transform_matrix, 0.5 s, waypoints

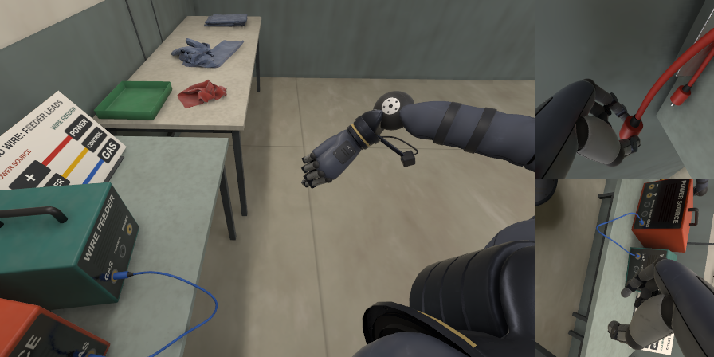R 436 -361 278, 62 12 -78, -36 92 -14, 22, tips 15 21 124, 15 73 126, 6 43 74, -10 40 66, -21 39 59. L 224 889 147, -55 38 -75, -58 -82 0, 10, tips 17 -30 124, 18 -64 125, 7 -45 63, -10 -43 56, -22 -41 51. Base. Head -31 46. Camera 119 -42 712, 60 -36 -72, -52 -85 0
right matrix: -0.699 -0.357 0.620 0.436 -0.366 0.923 0.118 -0.361 -0.615 -0.144 -0.775 0.278; gripper: 0.022; thumb: 0.015 0.021 0.124; index: 0.015 0.073 0.126; middle: 0.006 0.043 0.074; ring: -0.010 0.040 0.066; little: -0.021 0.039 0.059
left matrix: 0.608 -0.577 -0.545 0.224 -0.431 -0.817 0.384 0.889 -0.667 0.002 -0.745 0.147; gripper: 0.010; thumb: 0.017 -0.030 0.124; index: 0.018 -0.064 0.125; middle: 0.007 -0.045 0.063; ring: -0.010 -0.043 0.056; little: -0.022 -0.041 0.051
base: 0.000 0.000 0.000
head: -0.549 0.798

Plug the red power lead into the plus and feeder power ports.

right matrix: -0.698 -0.356 0.621 0.436 -0.366 0.923 0.118 -0.361 -0.615 -0.145 -0.775 0.321; middle: 0.006 0.044 0.073
left matrix: 0.604 -0.577 -0.549 0.224 -0.429 -0.816 0.387 0.889 -0.671 0.002 -0.741 0.189; gripper: 0.000; thumb: 0.020 -0.058 0.113; index: 0.020 -0.036 0.113; middle: 0.007 -0.044 0.063; ring: -0.010 -0.044 0.055; little: -0.021 -0.041 0.051
